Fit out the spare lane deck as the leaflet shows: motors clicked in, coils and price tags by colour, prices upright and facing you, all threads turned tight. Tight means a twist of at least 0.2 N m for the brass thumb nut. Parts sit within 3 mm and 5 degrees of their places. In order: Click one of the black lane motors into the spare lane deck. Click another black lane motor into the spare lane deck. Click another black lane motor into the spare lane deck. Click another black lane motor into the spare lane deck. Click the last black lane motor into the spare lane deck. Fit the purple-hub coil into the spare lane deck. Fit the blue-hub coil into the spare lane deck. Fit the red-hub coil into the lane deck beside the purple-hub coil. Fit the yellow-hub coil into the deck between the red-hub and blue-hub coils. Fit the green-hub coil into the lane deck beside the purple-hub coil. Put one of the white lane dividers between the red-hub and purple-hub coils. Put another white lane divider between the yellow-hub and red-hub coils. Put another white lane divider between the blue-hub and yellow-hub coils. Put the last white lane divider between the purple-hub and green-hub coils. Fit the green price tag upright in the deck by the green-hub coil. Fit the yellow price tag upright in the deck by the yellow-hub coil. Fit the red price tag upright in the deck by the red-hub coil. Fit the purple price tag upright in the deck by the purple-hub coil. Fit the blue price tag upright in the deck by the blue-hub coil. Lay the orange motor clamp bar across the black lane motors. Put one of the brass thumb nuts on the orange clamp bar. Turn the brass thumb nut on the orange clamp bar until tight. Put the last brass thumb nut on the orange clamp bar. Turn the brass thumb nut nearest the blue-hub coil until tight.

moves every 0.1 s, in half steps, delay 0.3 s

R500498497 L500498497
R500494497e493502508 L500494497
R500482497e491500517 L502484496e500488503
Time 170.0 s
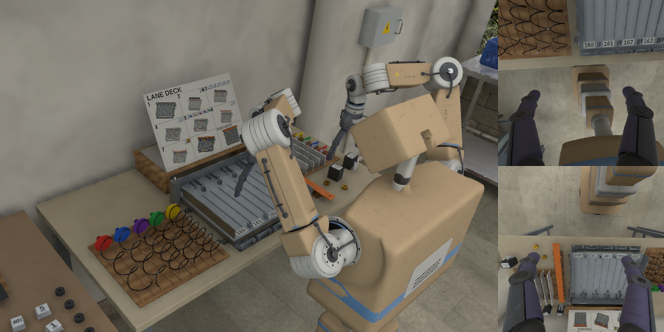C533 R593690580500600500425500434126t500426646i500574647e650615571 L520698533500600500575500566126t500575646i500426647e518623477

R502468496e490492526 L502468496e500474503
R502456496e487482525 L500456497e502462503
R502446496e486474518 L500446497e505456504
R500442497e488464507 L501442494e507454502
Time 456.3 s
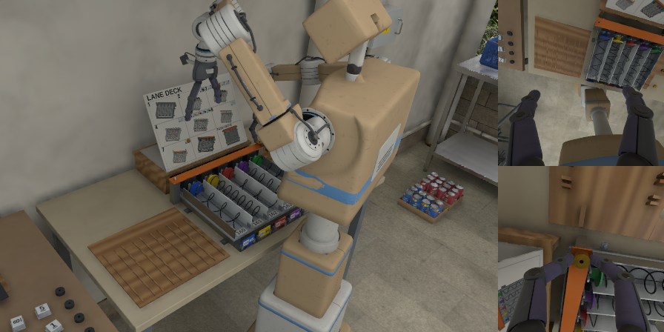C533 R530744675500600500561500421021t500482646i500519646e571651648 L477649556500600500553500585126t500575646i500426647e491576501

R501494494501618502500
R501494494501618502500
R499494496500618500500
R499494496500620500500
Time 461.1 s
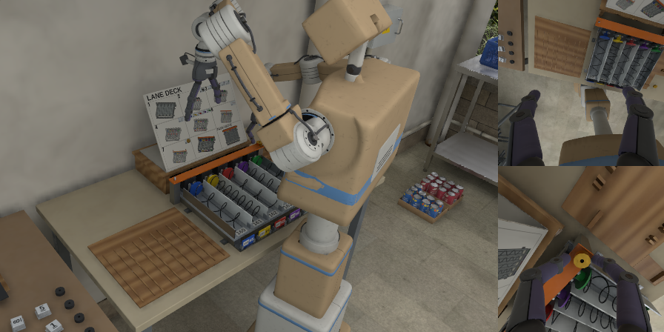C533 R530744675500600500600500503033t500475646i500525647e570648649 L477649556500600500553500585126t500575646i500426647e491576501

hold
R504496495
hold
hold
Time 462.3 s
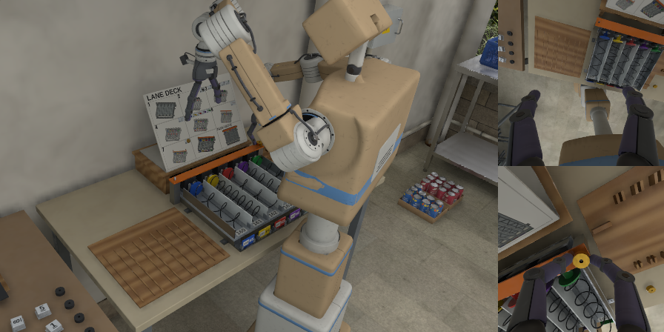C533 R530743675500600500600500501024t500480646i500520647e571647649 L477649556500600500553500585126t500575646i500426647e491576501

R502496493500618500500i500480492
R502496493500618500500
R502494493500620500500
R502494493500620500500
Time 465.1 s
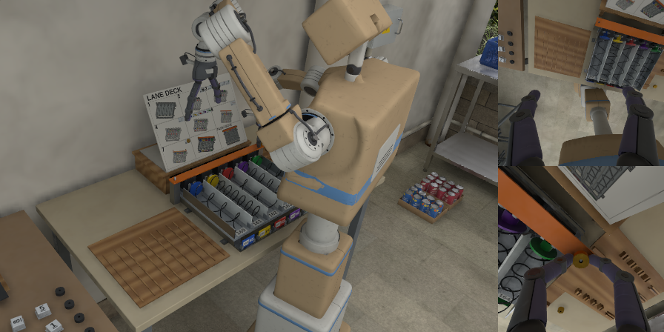C533 R530744674500600499511501599021t500481646i500518647e574659646 L477649556500600500553500585126t500575646i500426647e491576501

R502494496500404500500t500496500i500505500
R502494496500382500500t500495500i500506500
R502494496500378500500i500504500
R502494493500378500500t500499500
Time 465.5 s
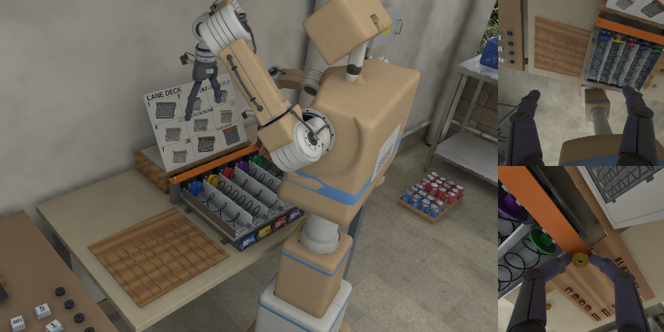C533 R530744675500600500475500597027t500477646i500521647e574658646 L477649556500600500553500585126t500575646i500426647e491576501

R505496494500378500500
R504494495500378500500
R504494495500378500500
R502496493500380500500
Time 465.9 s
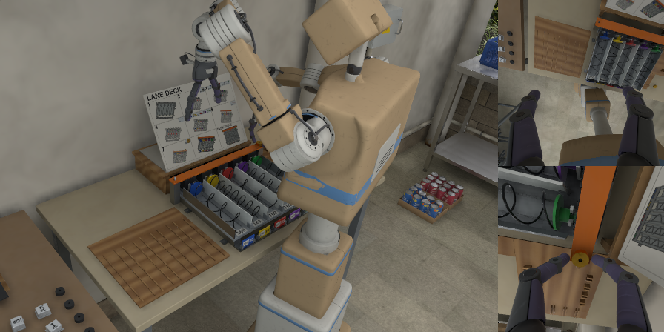C533 R530744675500600500410500544034t500474646i500525647e572656646 L477649556500600500553500585126t500575646i500426647e491576501

R502496493500380500500
R504494495500378500500
R504494495500380500500
R504494495500378500500
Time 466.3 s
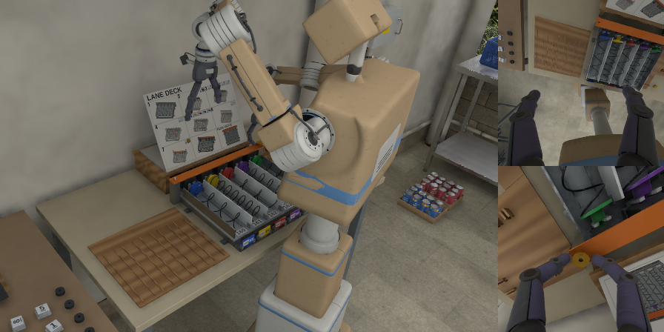C533 R530744675500600500408500461034t500475646i500525647e571655646 L477649556500600500553500585126t500575646i500426647e491576501

R504494492500380500500
R505494494500378500500
R504494495500378500500
R504496495500380500500
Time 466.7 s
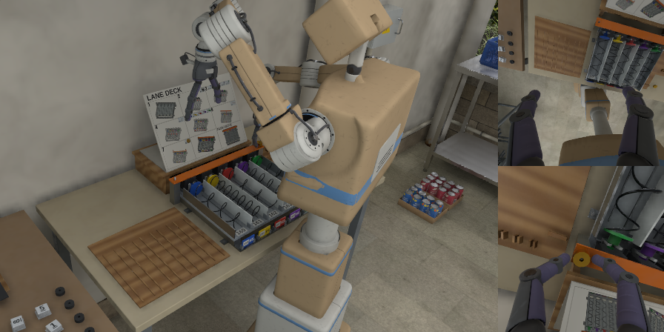C533 R530744675500600500469500405034t500475646i500525647e570653647 L477649556500600500553500585126t500575646i500426647e491576501

R502496493500380500500
R504494495500380500500
R505494494500378500500
R505494494501380502500
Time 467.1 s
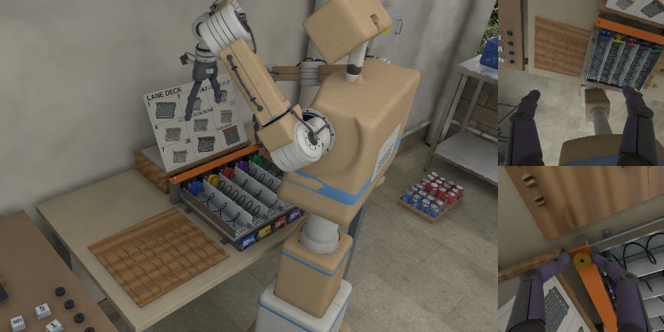C533 R530744675500600500551500414034t500475646i500525647e570651647 L477649556500600500553500585126t500575646i500426647e491576501

R505496494500380500500
R504496495500378500500
R501494494500388500500
R504496495500426500500
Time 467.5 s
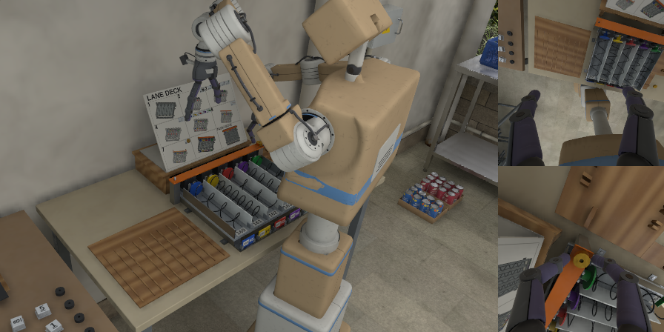C533 R530744675500600500599500483034t500475646i500525647e570649648 L477649556500600500553500585126t500575646i500426647e491576501

hold
R504496495
hold
hold
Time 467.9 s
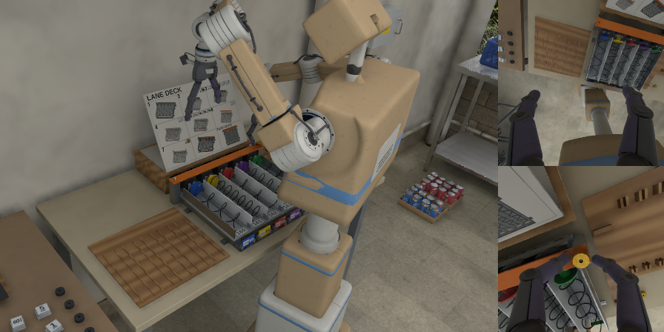C533 R530744675500600500593500536034t500475646i500525647e570648649 L477649556500600500553500585126t500575646i500426647e491576501

hold
R504494495501504502500t500506500i500495500
R504494495501508502500
R504496495500518500500t500506500i500495500
R504496495500530500500i500495500
R504496495500564500500t500501499i500498500
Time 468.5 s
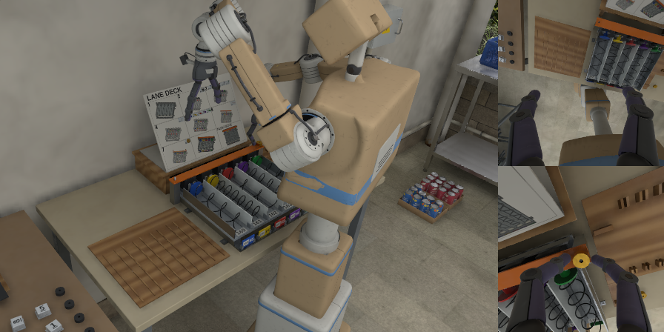C533 R530744675500600500594500533027t500479647i500522647e571647649 L477649556500600500553500585126t500575646i500426647e491576501

R505496494500598500500t500506498i500492497
R504496492500614500500t500511496i500485494
R504496495500620500500t500515495i500480492
R504496495500618500500
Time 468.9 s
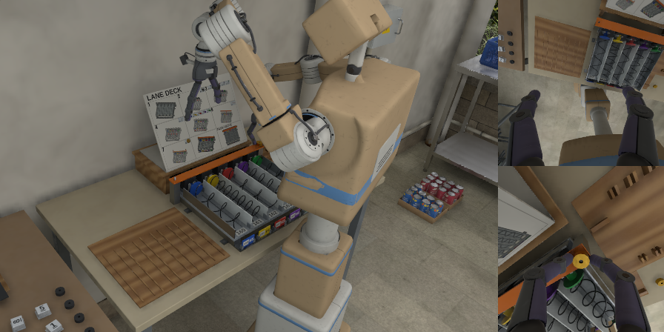C533 R530744675500600500600500492023t500480646i500520647e571649649 L477649556500600500553500585126t500575646i500426647e491576501

R502494493500618500500i500480492
R502494493500620500500
R502494493500620500500
R502494493500620500500
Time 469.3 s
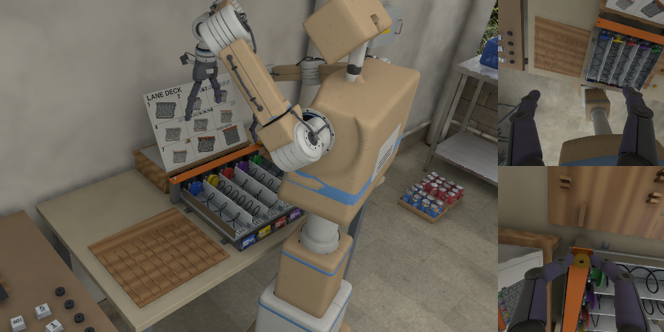C533 R530744675500600500560500420021t500482646i500519646e571651648 L477649556500600500553500585126t500575646i500426647e491576501

R501494494500620500500
R501494494500620500500
R501494494500620500500
R501494494501618502500
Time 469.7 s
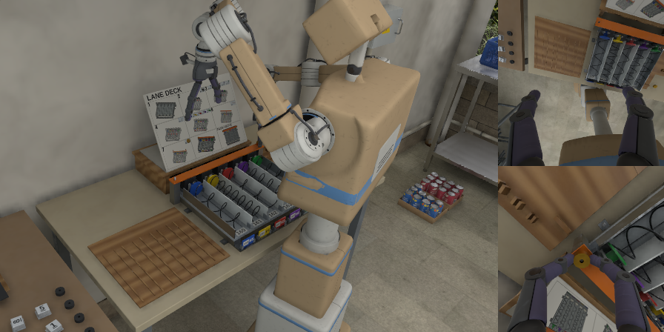C533 R530744675500600500480500402021t500482646i500519646e570653647 L477649556500600500553500585126t500575646i500426647e491576501

R502494496501618502500
R502494496501622502500
R500494497500622500500
R500494497500622500500
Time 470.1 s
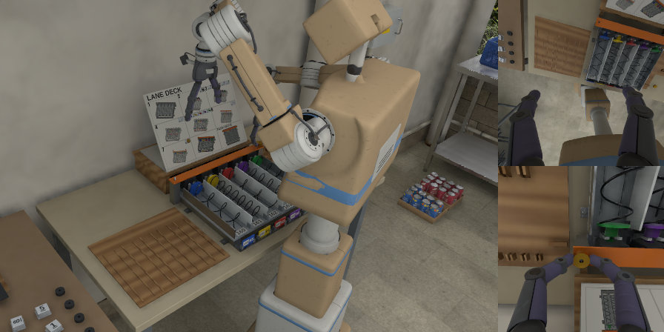C533 R530744674500600500414500450021t500482646i500519646e572655647 L477649556500600500553500585126t500575646i500426647e491576501

R500494497501622502500
R502494499503618500500
R502494499501620502500
R502494499500620500500
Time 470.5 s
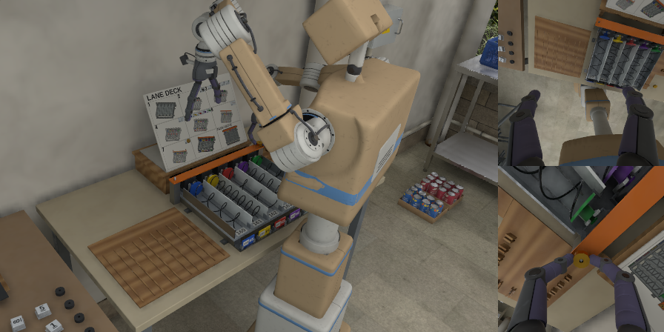C533 R530744674500600500405500532021t500482646i500519646e572656646 L477649556500600500553500585126t500575646i500426647e491576501

R503494498500620500500
R503494498503622500500
R503496498503612500500e500504497
R503496498500572500500
